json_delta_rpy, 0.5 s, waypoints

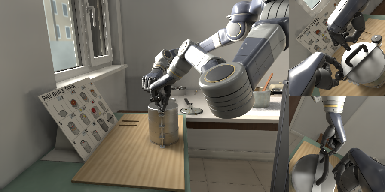R 471 -5 201, 9 32 -94, 24 91 33, 0, tips 21 44 81, 17 48 124, 6 43 74, -10 40 66, -22 39 60. L 432 78 190, 1 0 -100, -98 20 -1, 2, tips 1 -35 124, 28 -60 126, 6 -44 72, -10 -41 64, -22 -40 58. Base. Camera 354 830 429, 18 -95 -25, -98 -18 -5

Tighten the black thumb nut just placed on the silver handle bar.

{"right": {"position": {"x": 0.3, "y": 0.3, "z": 0.0}, "index": {"index_x": -0.3, "index_y": -0.1, "index_z": -0.2}, "middle": {"middle_x": -0.3, "middle_y": -0.1, "middle_z": -0.3}, "ring": {"ring_x": 0.0, "ring_y": 0.0, "ring_z": -0.1}, "little": {"little_x": 0.0, "little_y": -0.3, "little_z": -0.3}}, "left": {"position": {"x": -0.1, "y": 1.1, "z": -0.1}, "grip": 0.17, "thumb": {"thumb_x": 11.2, "thumb_y": 10.6, "thumb_z": 0.1}, "index": {"index_x": -10.9, "index_y": -8.6, "index_z": 0.1}, "middle": {"middle_x": 0.0, "middle_y": 0.0, "middle_z": -0.3}, "ring": {"ring_x": 0.0, "ring_y": 0.0, "ring_z": -0.7}, "little": {"little_x": 0.2, "little_y": 0.0, "little_z": 0.1}}, "base": {"forward": 0.1, "left": -0.1, "turn_left": 0.0}}
